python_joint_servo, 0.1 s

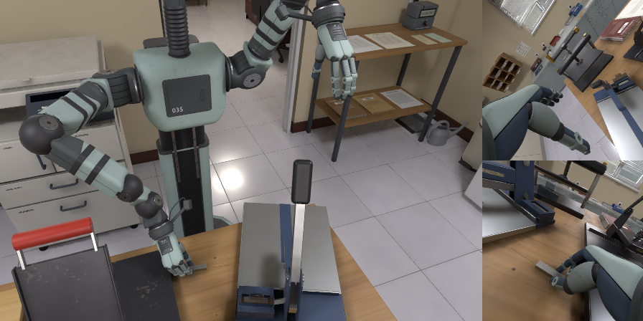R joints 102 36 46 110 19 34 -14, 527 -109 13, 7 42 -90, 99 -17 0, 3, tips 13 28 105, 13 51 106, 5 36 62, -9 33 55. L joints 160 22 50 69 77 -37 -49, 516 223 488, 0 0 -100, -100 0 0, 81, tips 13 10 103, 18 -89 104, 3 -89 105, -11 -90 102. Torso joints 782. Camera 1079 -165 812, -73 26 -63, 33 94 1
right.servo_j([1.777, 0.633, 0.803, 1.919, 0.331, 0.591, -0.241])
right.gripper.move(0.003)
right.move_thumb(0.013, 0.028, 0.105)
right.move_index(0.013, 0.051, 0.106)
right.move_middle(0.005, 0.036, 0.062)
right.move_ring(-0.009, 0.033, 0.055)
left.servo_j([2.789, 0.382, 0.869, 1.206, 1.337, -0.653, -0.859])
left.gripper.move(0.081)
left.move_thumb(0.013, 0.010, 0.103)
left.move_index(0.018, -0.089, 0.104)
left.move_middle(0.003, -0.089, 0.105)
left.move_ring(-0.011, -0.090, 0.102)
torso.move(0.782)

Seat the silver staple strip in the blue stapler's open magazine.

right.gripper.move(0.000)
right.move_thumb(0.015, 0.043, 0.099)
right.move_index(0.016, 0.036, 0.100)
right.move_middle(0.005, 0.036, 0.059)
right.move_ring(-0.009, 0.033, 0.052)
